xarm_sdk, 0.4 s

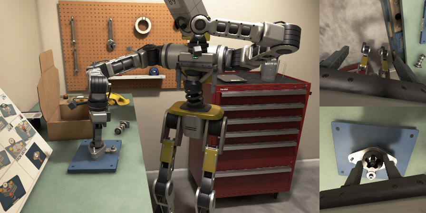R 544 -219 68, 6 -6 -100, -72 -69 0, 49. L 402 103 267, 0 0 -100, 0 -100 0, 110. Base. Camera 1230 305 472, -88 -36 -31, -38 93 1
right.set_servo_cartesian([543.6, -218.7, 68.1, 179.8, -4.9, -46.4])
right.set_gripper_position(381)
left.set_servo_cartesian([401.6, 102.8, 266.9, -180.0, 0.0, 0.1])
left.set_gripper_position(850)
base.move(0.0, 0.0, 0.0)

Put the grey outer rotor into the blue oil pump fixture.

right.set_servo_cartesian([543.6, -218.7, 61.0, 179.7, -4.9, -46.4])
right.set_gripper_position(335)
